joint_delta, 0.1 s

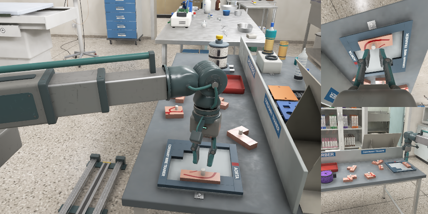R joints -18 93 93 115 0 -92 119, 686 201 78, 0 0 -100, -98 19 0, 25. Torso joints 585. Base. Camera 666 -429 537, -13 89 -44, 99 15 -1

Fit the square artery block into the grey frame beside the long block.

R458509502502500491542507 B500500500
